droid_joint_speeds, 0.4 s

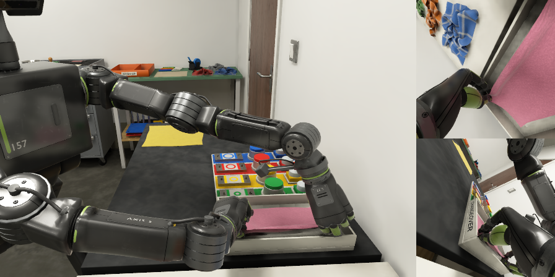R joints 72 -8 -77 25 -41 66 60, 558 171 43, 17 59 -79, -53 73 43, 0, tips 15 39 126, 25 50 126, 8 52 127, -10 43 56, -22 42 51. L joints 80 8 -45 14 41 -62 -68, 730 296 47, 19 61 -77, -52 73 45, 0, tips 15 -39 125, 24 -53 125, 6 -52 126, -10 -42 60, -22 -40 54. Torso joints 392. Base. Camera 807 -314 494, -52 76 -38, 83 56 -2

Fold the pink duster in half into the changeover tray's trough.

[0.00, 0.01, -0.01, 0.05, -0.01, -0.03, 0.03, 0.99, 0.000, -0.005, 0.001, 0.000, 0.004, 0.001, -0.001, 0.004, 0.001, 0.000, 0.000, 0.000, 0.000, 0.000, 0.000, -0.03, 0.05, 0.00, 0.12, -0.01, -0.05, 0.03, 1.00, 0.000, 0.005, 0.001, -0.001, -0.002, 0.001, 0.001, -0.003, 0.002, 0.000, 0.000, 0.003, 0.000, 0.000, 0.000, 0.000, 0.000, 0.000, 0.000]
